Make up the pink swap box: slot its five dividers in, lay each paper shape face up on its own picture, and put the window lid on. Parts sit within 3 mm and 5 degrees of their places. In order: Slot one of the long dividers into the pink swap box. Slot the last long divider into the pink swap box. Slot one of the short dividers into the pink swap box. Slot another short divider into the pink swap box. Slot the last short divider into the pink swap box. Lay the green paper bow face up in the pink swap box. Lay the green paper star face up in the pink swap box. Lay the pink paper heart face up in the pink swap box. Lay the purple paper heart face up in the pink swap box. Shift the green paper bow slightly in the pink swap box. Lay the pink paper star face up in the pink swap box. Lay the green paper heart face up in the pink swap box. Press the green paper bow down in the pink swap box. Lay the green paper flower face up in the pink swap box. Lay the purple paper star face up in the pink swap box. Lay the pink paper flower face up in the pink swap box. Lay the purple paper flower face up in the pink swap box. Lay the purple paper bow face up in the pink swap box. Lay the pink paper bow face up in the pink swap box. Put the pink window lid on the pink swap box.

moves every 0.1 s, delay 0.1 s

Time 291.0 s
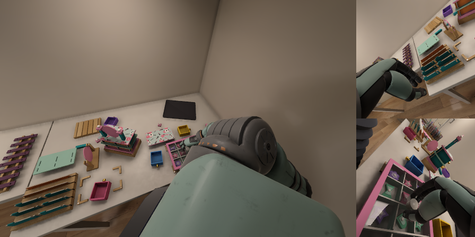C549 R520646325496600503400496503030t513517604i518560606m503560605e590596270 L382608229500600500559500419013t513474605i517448606m503448606e431618178 E441546

hold
hold
R500495499
R500490499t500500499
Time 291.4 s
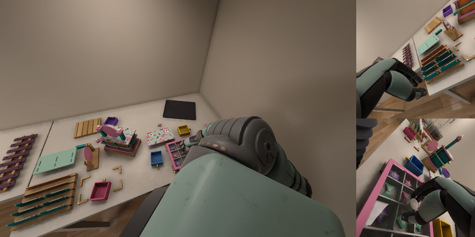C549 R520646325496600503400496503035t512514604i518561606m503561605e590596270 L382608229500600500559500419013t513474605i517448606m503448606e431618178 E441546

R500482500t500503500
R500475500t500501500i499503500m500504500
R500471499500500501500t500494501i499509500m500510500
R501470499500500502500t500491500i500511500m500511500e509487504
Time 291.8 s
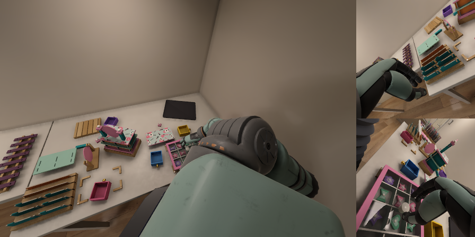C549 R520638324496600503400496503036t513515604i518563606m503563605e593592272 L382608229500600500559500419013t513474605i517448606m503448606e431618178 E441546

R500471499500500501500e508487506
R500472500
R500478500500500499500e514476515
R500485500e515469520
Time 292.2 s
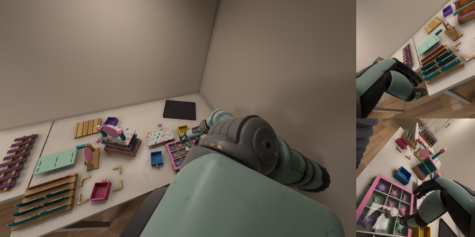C549 R520625325496600503400496503053t512506604i518573606m503572605e599582277 L382609229500600500559500419013t513474605i517448606m503448606e431618178 E441546

R499492500e510478513
R499497499
hold
hold
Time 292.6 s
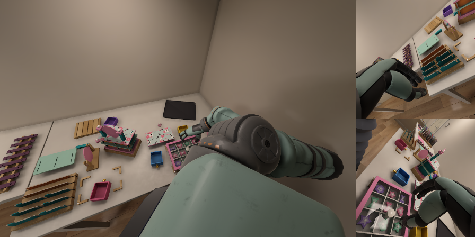C549 R520623324496600503400496503054t512506604i518573606m503572605e602577280 L382609229500600500559500419013t513474605i517448606m503448606e431618177 E441546

hold
hold
hold
hold
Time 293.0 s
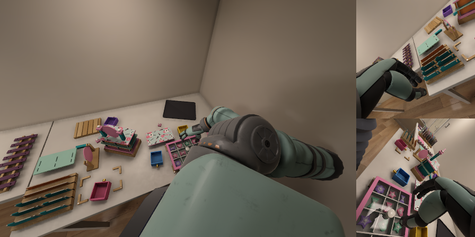C549 R520623324496600503400496503054t512506604i518573606m503572605e602577280 L382609229500600500559500419013t513474605i517448606m503448606e431618178 E441546

hold
hold
hold
hold
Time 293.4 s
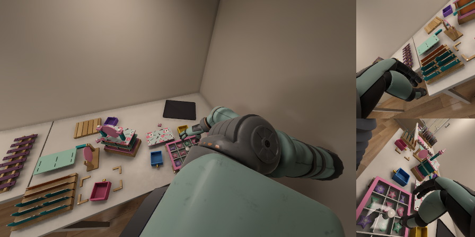C549 R520623324496600503400496503054t512506604i518573606m503572605e602577280 L382609229500600500559500419013t513474605i517448606m503448606e431618178 E441546

done
